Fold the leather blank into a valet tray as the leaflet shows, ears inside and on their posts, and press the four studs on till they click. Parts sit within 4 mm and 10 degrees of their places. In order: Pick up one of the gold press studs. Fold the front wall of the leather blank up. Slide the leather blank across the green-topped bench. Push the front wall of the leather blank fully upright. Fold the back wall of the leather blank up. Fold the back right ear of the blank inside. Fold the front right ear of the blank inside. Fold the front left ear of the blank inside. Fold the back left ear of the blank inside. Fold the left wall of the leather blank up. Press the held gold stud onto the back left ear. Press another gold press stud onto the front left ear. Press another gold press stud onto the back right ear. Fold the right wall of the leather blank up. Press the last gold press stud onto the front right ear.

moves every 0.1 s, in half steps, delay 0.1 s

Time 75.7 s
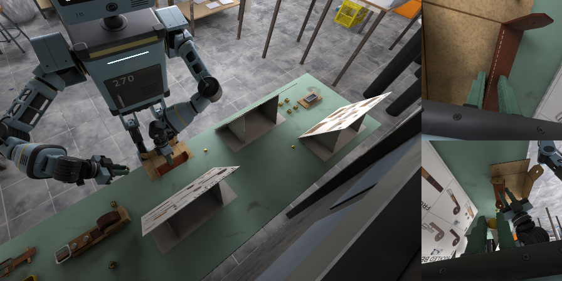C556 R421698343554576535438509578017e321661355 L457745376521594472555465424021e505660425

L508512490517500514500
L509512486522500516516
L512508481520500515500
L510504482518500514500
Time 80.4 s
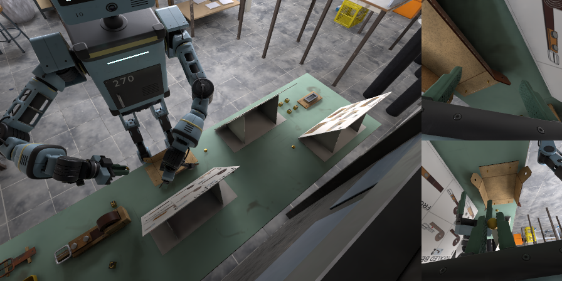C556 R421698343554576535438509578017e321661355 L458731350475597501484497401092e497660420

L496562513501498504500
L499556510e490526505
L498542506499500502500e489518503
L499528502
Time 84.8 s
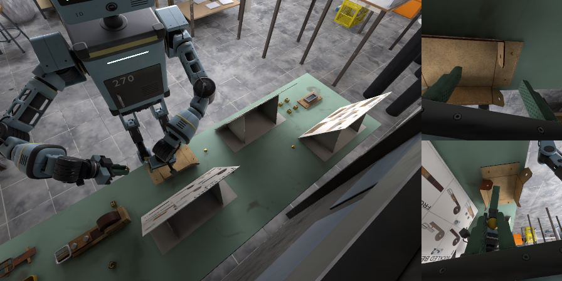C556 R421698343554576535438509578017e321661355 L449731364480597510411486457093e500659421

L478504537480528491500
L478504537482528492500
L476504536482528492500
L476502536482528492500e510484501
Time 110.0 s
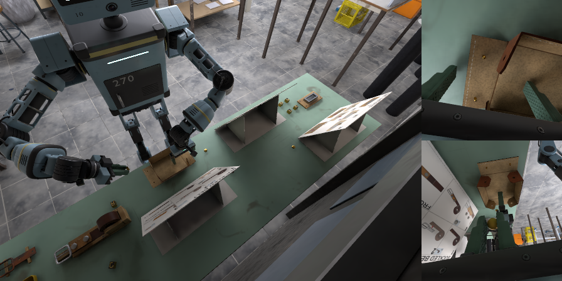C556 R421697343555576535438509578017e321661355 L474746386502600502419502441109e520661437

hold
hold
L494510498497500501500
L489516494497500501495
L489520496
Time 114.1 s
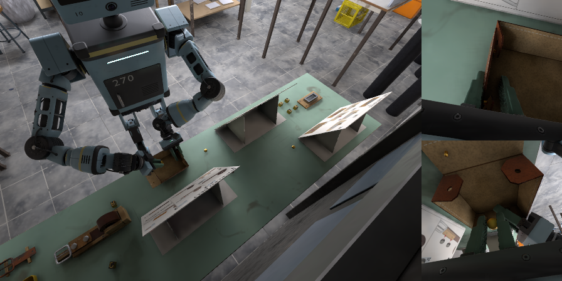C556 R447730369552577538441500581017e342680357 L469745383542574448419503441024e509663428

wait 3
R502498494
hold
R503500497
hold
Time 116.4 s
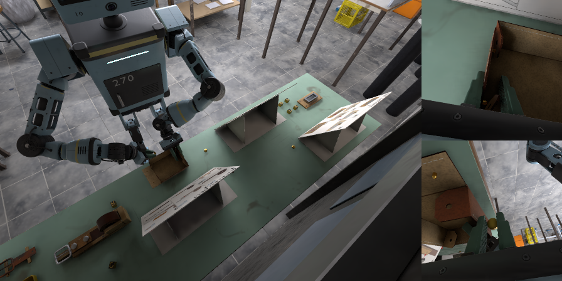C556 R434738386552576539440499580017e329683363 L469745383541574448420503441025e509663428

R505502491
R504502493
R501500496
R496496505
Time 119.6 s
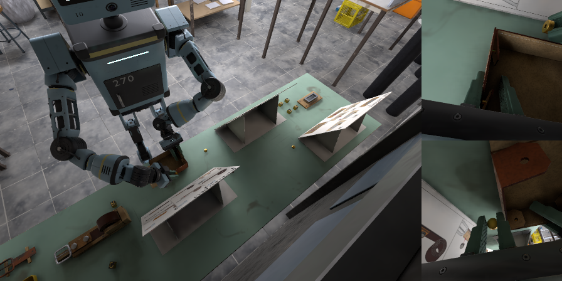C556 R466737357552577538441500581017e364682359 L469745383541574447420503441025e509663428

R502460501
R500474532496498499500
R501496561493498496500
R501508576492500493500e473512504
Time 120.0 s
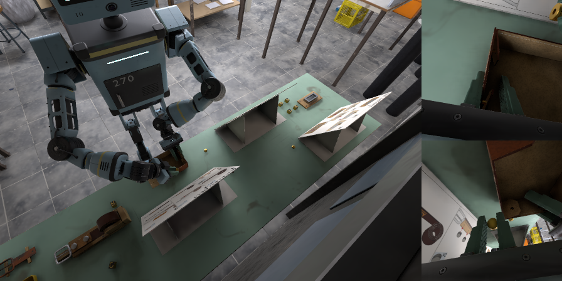C556 R466731361552577536440502580017e363680357 L469745383541574447420503441025e509663428

R500510571492500493500e479510506
R501504542
R502502513501500498500
hold
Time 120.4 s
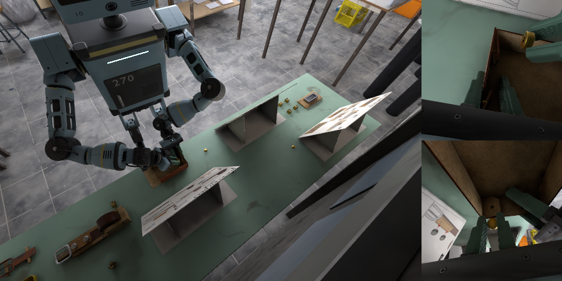C556 R466732373556577532441509580017e359682358 L469745383541574447420503441025e509663429

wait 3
R501502498
R501504498
hold
hold
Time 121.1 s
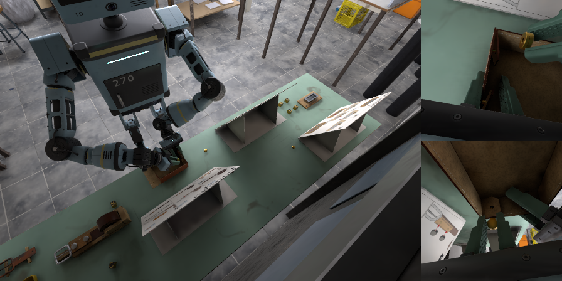C556 R467732373556576533441509580017e359683359 L469745383541574447420503441025e509663429

hold
R516520503
R527536507
R521528507497500501500
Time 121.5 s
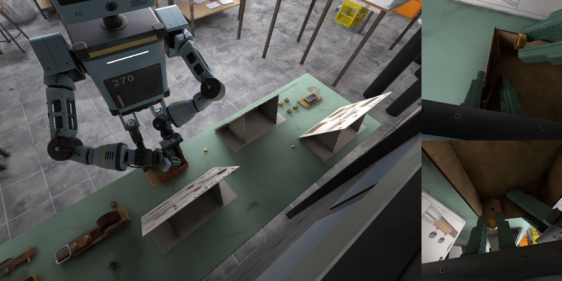C556 R469735374556576533441508580017e360684359 L469745383541574447420503441025e509663429

hold
R501502498500500500500
hold
hold
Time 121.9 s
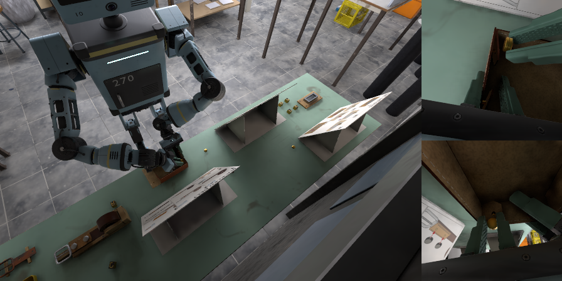C556 R470737375555577532441509580017e363685360 L469745383541574447420503441025e509663429

R502514501
R501526503
R501524503
R503516499
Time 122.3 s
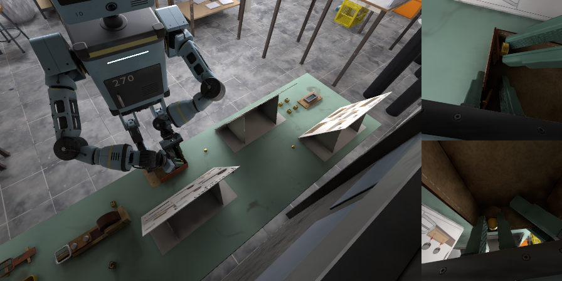C556 R470741376555576533441509580017e363686361 L469745383541574447420503441025e509663429

R504508499
R506506502
R508504502
R508504502
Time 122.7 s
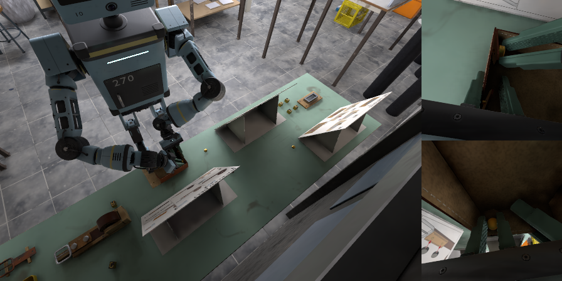C556 R471742376555577533441509580017e364687362 L469745383541574447420502441025e509663429

R511504504
R511502506
R511500506
R512498508
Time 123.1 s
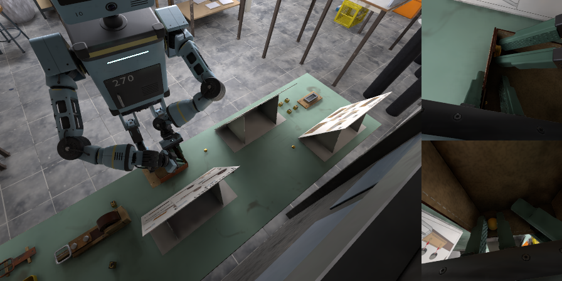C556 R472743377555577532441509580017e366687363 L469745383541574447420502441025e509663429

R516498509
R519498512
R519500512
hold
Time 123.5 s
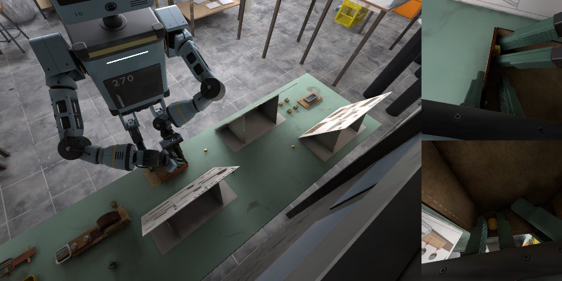C556 R473743377554578532441509580017e367687363 L469745383541574447420502441025e509663429

hold
hold
R514498509504500495500 L503518505508502501507
R516496509504500493510 L504512506508502502510
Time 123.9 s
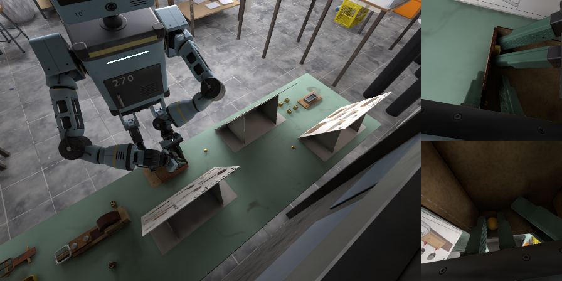C556 R473743377555577532441509580017e367687363 L469745383541574447420502440025e509663429

R514496509504500495503 L508504507505502504500
R511496506501500496508 L507494504502502507500
R502500501 L505468504
R496500499 L504442501
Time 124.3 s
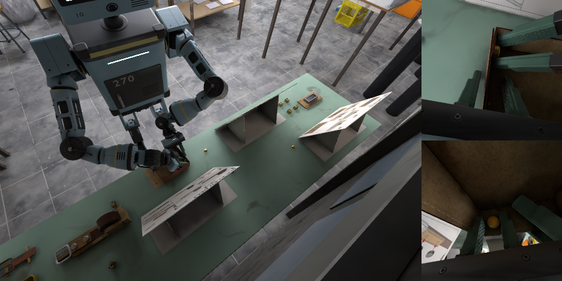C556 R475742378557575533441509580025e367688363 L471744384538576448419500441035e512662430

R489494494 L501434503
R482484490 L503438503500500500500e515454499
R479456487 L502462501500500500496
R471434484499500504515
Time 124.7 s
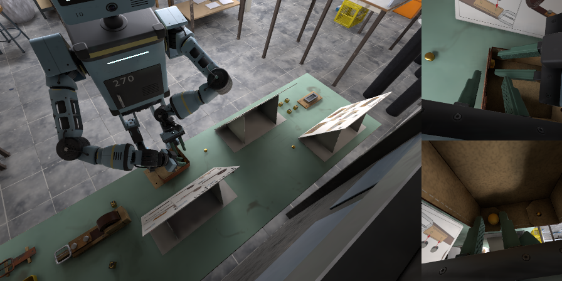C556 R472739376557575533441509580025e365687362 L471729385538576448419500441035e516653430

R443448473492500512500e460456468
R416480462488500519500e444456471 L499498502
R402496458484500522500 L499468502
R398502457484500524500 L500434500
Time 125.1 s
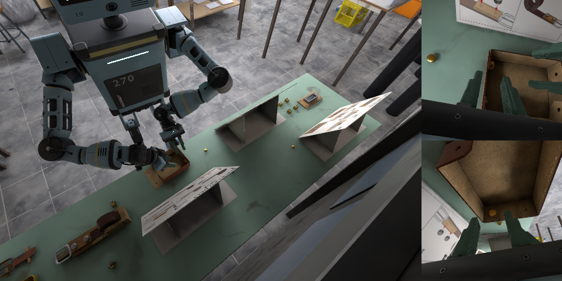C556 R459729369550583527441510580040e356679356 L471728385538576448419500441031e516651430

R397502454484500524500 L501420498
R397502454484500524500 L502418501
R399502455482500524500 L500420500
R399502455482500524500 L500426500
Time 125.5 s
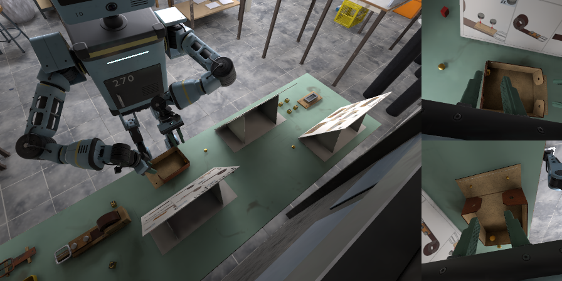C556 R436729359534593515439510579040e342672353 L471710385538576448419500441031e519641432

R397502454484500524500 L500454500
R399500455484500524500e448464500
R399500455483500526500
R399498455483500526500
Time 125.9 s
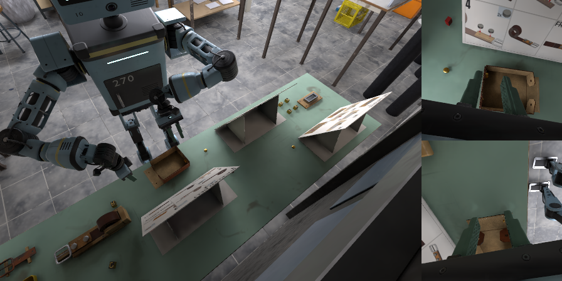C556 R414729349517598502438509577040e329665353 L471702385538577448419500441031e520634433

R397496454482500524500
R397498454482502524500
R399498455484502524500
R399496455484500524500
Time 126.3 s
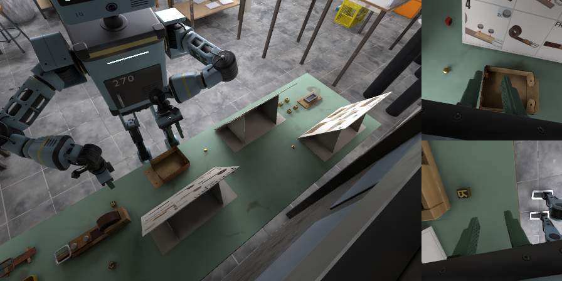C556 R392728339499599488437509577040e318659356 L471702385538576448419500441031e520634433

R399496455484500524500
R399496455483502526500
R399496455483502526500 L500500500
R399496455484500524500e464476520
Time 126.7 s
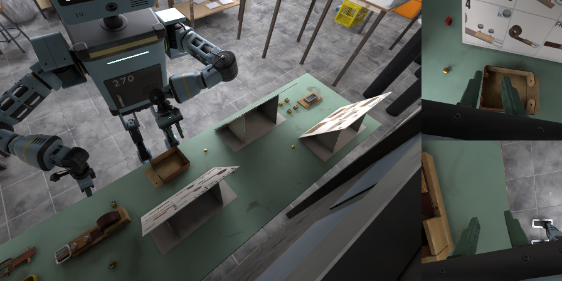C556 R369727329481595476435506576040e308655360 L471702385538576448419500441031e520634433

R397494454484500524500
R399492455482500524500
R398494457484502524500
R399494455484502524500
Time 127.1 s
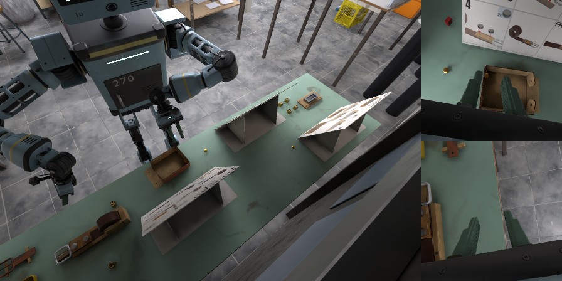C556 R347725319465587464434504575040e300650365 L471702385538576448419500441031e520634433

R399492455483500526500
R401492455483500526500
R400492457482502524500
R405492461484502522500
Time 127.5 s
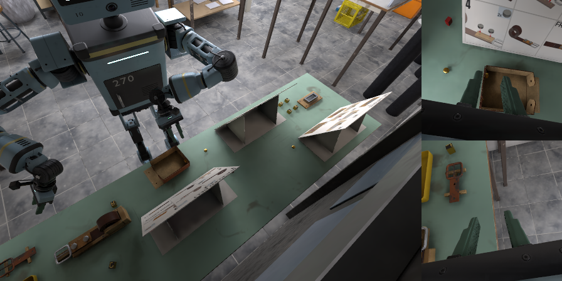C556 R325723309449573455434501576040e295648370 L471702385538576448419500441031e520634433

R441494475491500514500
R482498492496500505500
hold
hold
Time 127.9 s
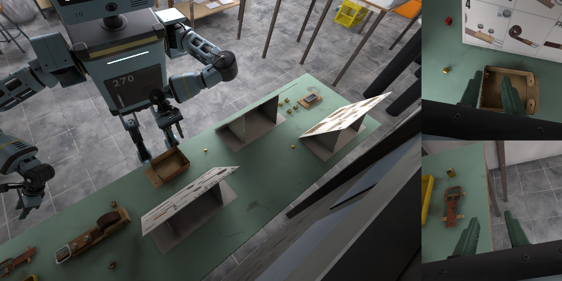C556 R315722304443566451435500576040e292647372 L471702385538576448419500441031e520634433

hold
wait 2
L501498498
hold
R499500502
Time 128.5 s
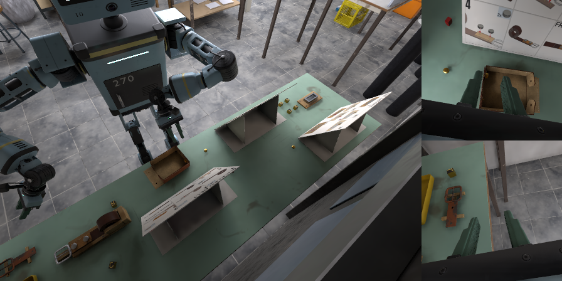C556 R315722304443566451435500576040e292648372 L471701384538576448419500441031e520634433

hold
hold
B504500503
B513499512
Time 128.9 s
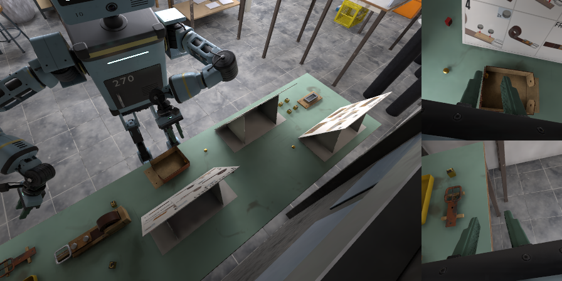C556 R315722304443566451435500576040e292647372 L471701384538576448419500441031e520634433

B526498525
B540498537
B551497547
B558497553
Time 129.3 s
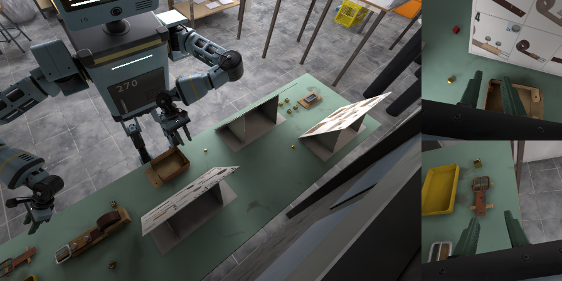C556 R335722286448566446428501570040e304647356 L484701379543576451425500434031e527634431

B560497556
B559497556
B555498553
B549498546
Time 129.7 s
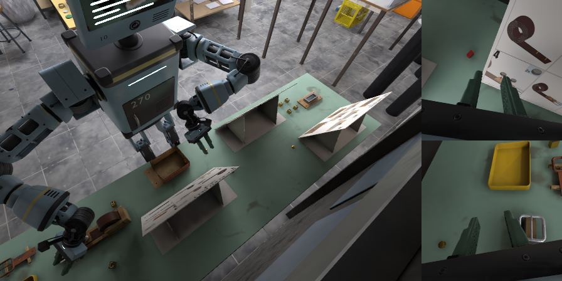C556 R379723253457566438418500557040e336647318 L510701370550577459437500423031e543634430

B538498536
L497498503 B525498524
B511499511
R494496504
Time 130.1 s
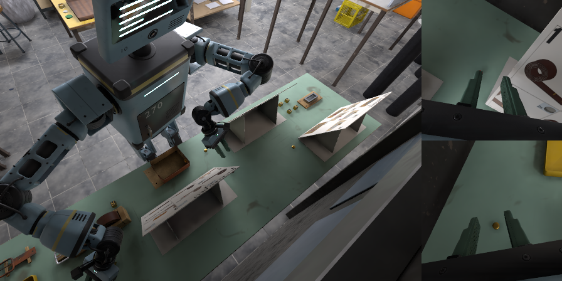C556 R408723238463566434413500549040e362648296 L527702367553577465445500417031e555634430

hold
hold
hold
hold
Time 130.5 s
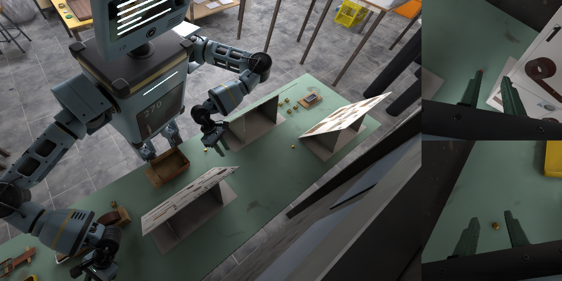C556 R406722239464566434413500549040e362647295 L525701368554576464444500417031e555634430

hold
hold
hold
hold
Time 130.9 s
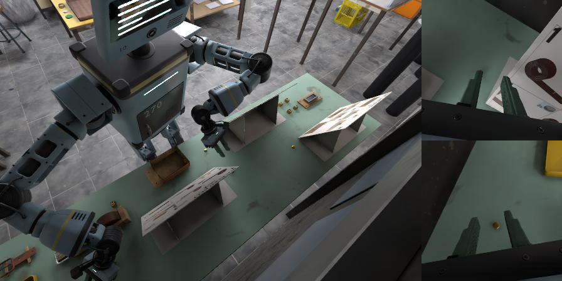C556 R407722239464566434413500549040e362647295 L526701368554576464445500417031e555634430

R499536491497500501500
R497566482497500503500
R498552487
hold
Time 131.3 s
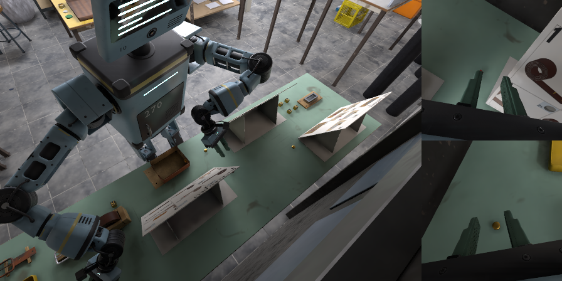C556 R406731237463565433413500549040e366651294 L526702368554577464445500417031e555634430

R499500502
hold
hold
hold
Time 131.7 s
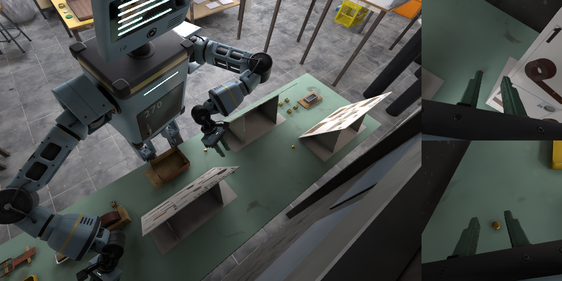C556 R406732237463564433413500549040e366652294 L526701368554576464445500417031e555634430

R493520489498500499492
R488540479
R491558482
R497564491
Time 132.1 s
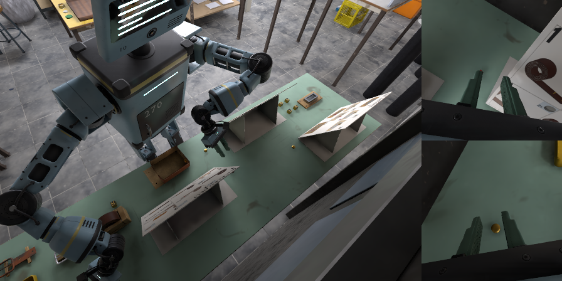C556 R405738234463564433413500549032e368654294 L526701368554577464445500417031e555634430

R501548498
R500522500
R500510500
R500510500
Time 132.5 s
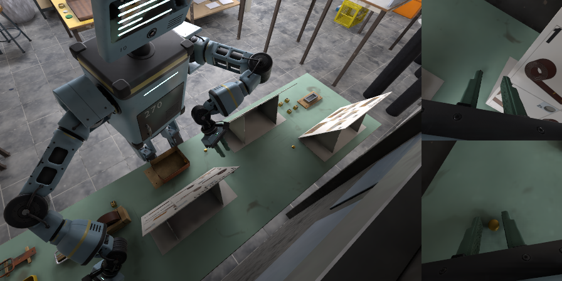C556 R404746234463564433413500549032e372659293 L526701368554576464445500417031e555634430

R500508500
hold
hold
hold
R500502500501500498497
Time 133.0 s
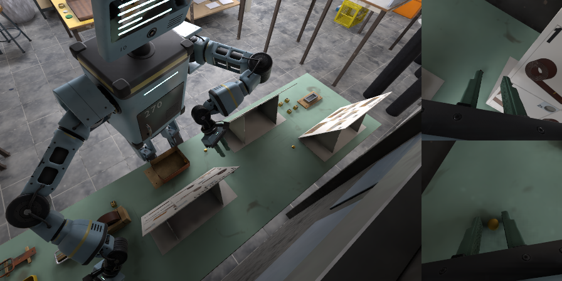C556 R405747234462564433413500549032e372659293 L526701368554577464445500417031e555634430

R499498502501500498493
hold
R503498499500500500475
hold
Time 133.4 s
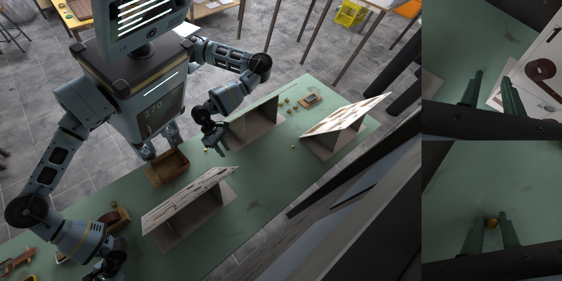C556 R404747234463564433413500549019e372659293 L526701368554576464445500417031e555634430

hold
hold
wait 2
R500496500
R499474502
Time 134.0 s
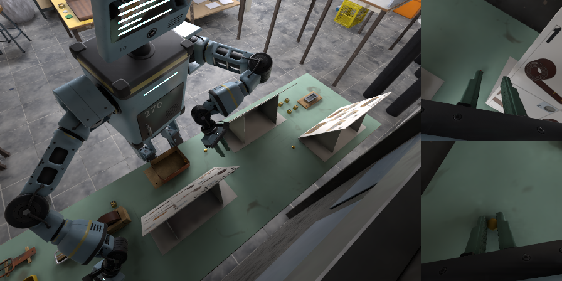C556 R405746234463564433413500549017e372659293 L526701368554576464445500417031e555634430

R499452502
R501444503503500499500
R504442508505500497500
R513430519508500496500
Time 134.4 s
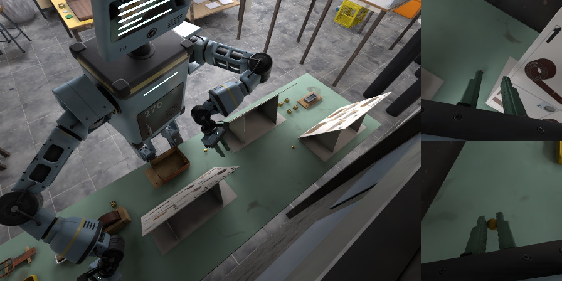C556 R405736234463565433413500549017e368655294 L526701368554576464445500417031e555634430

R520416530513500494500
R525410540516502490500
R528412545518502489500
R534418551523502488500
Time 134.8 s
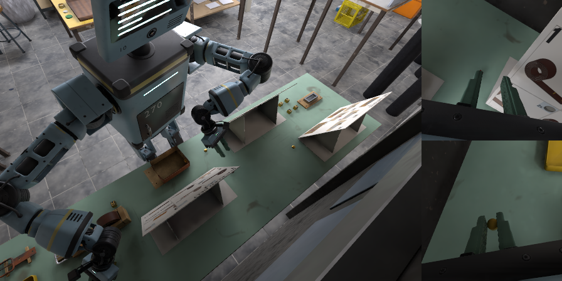C556 R409718241467573440413501549017e361646296 L526701368554576464445500417031e555634430

R538426557526502485500
R545434567531502483500
R553444578533502481500
R559454584536502480500
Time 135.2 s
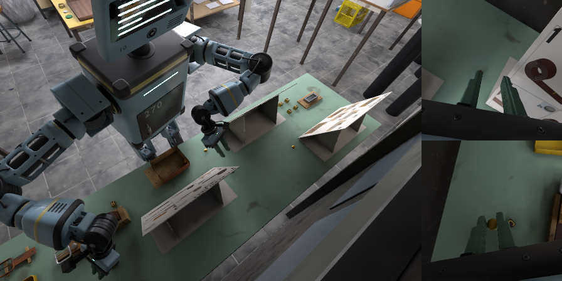C556 R418702255476587457414501550017e357641297 L526701368554576464445500417031e555634430

R562462587540504479500
R561466589541504478500
R563468592541504478500
R563466592541504478500e520494490
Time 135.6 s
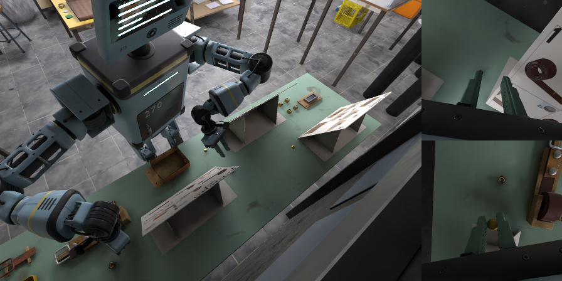C556 R431694274490598483415500552017e360640296 L526701368554577464445500417031e555634430

R565464592541502478500e523492488
R565462592541502478500
R563464592542504480500
R563460590542504480500
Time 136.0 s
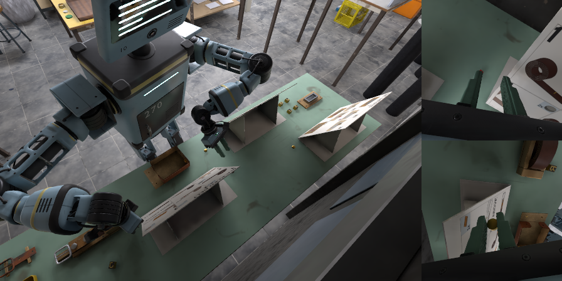C556 R444686294506599513416498554017e364639294 L526702368554577464445500417031e555635430

R563458590540504479500
R561454589540504479500
R560448587540502479500
R559442584540502479500
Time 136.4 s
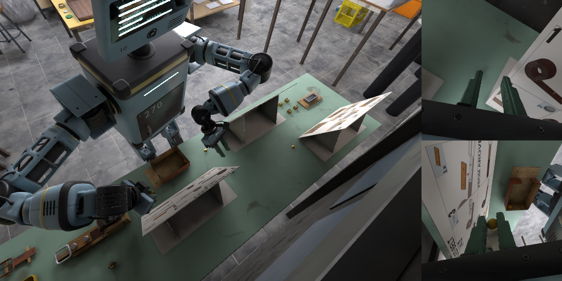C556 R457676313520589540416494554017e369640291 L526701368554576464445500417031e555634430

R553442576535504482500
R533464547523502488500
R513488517
hold
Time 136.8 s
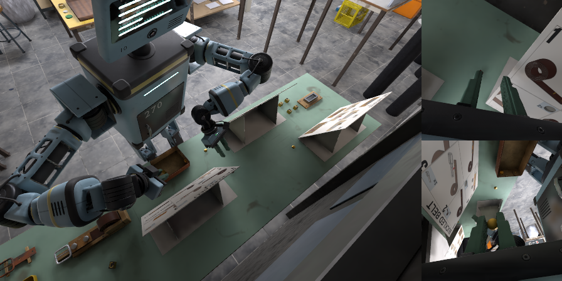C556 R466667326529577557416492554017e374641289 L526701368554576464445500417031e555634430

R501500498
hold
hold
B497500497
B487501487
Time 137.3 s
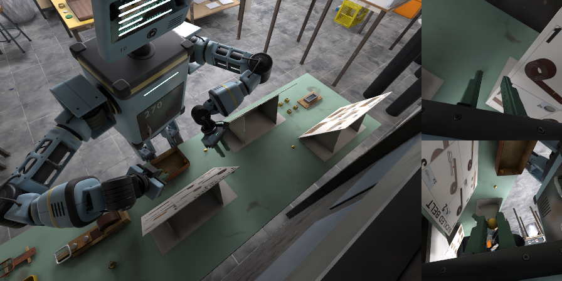C556 R466667326530576557416492554017e374641289 L526701368554576464445500417031e555634430

B473503474
B460505462
B449507453
B443508446
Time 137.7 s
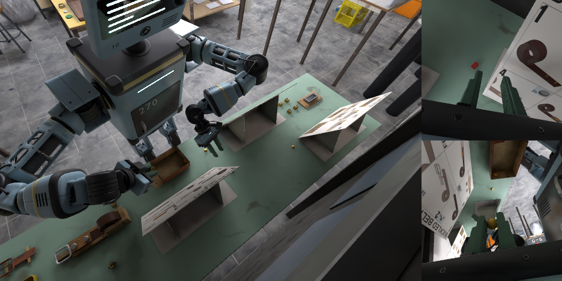C556 R453667331533576555420491560017e358641301 L515702369551577461439500421031e548634429

B440508443
B441508443
B446508447
B454507455
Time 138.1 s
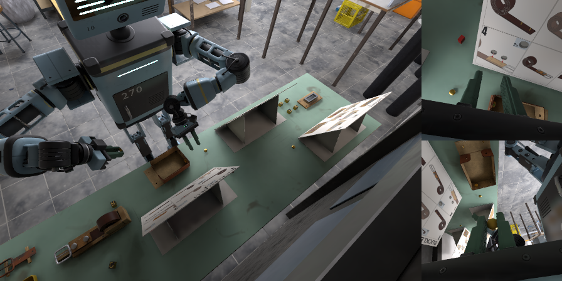C556 R420667349543576549432492572017e322641336 L488701376544576453426500432031e531634430

B465505466
R506502496501500503500 B478503478
B491501491
hold
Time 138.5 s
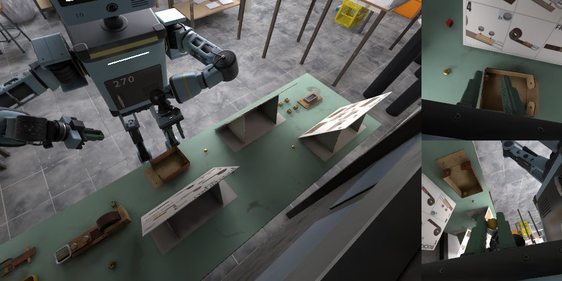C556 R401666365547577543440492580017e303641361 L471701384538576448419500441031e521634431

hold
hold
hold
hold
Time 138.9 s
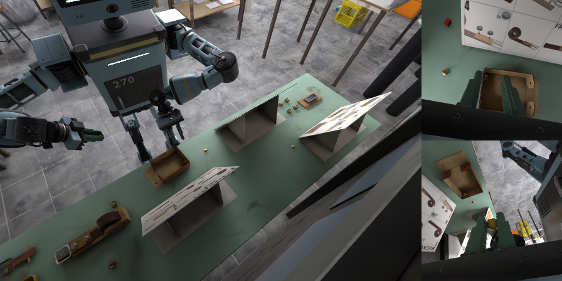C556 R401667364547577544440491580017e303641361 L472702383538577448419500441031e521634431

hold
hold
R527532509 L498528512508504520469
R554564522 L494554525517508539500
